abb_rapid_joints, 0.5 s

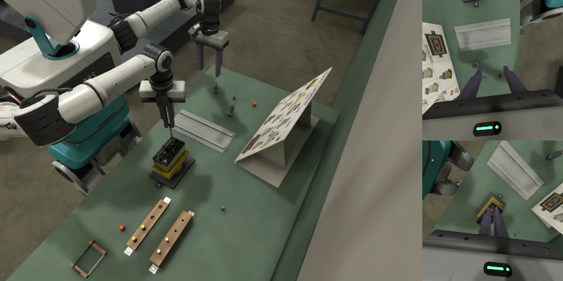R joints 118 0 -97 89 -62 84 -35, 364 78 209, 0 0 -100, 86 51 0, 9. L joints 119 79 -94 118 -73 109 -48, 345 371 228, 0 0 -100, -100 -1 0, 65. Torso joints 373. Base. Camera 781 -351 882, -31 52 -80, 86 52 1
T_ROB_R: MoveAbsJ [117.5,-0.3,-96.8,88.9,-62.2,84.2,-34.7], vmax, fine, tool0;
T_ROB_R: g_MoveTo 8.8;
T_ROB_L: MoveAbsJ [119.3,79.0,-94.5,117.5,-73.3,108.8,-48.2], vmax, fine, tool0;
T_ROB_L: g_MoveTo 64.6;
Set_torso [372.8];
Set_base [0.0,0.0,0.0];

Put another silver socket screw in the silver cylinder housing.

T_ROB_R: MoveAbsJ [116.8,-0.3,-97.4,89.5,-62.9,83.4,-34.3], vmax, fine, tool0;
T_ROB_R: g_MoveTo 0.5;
Set_base [-0.2,0.0,0.0];
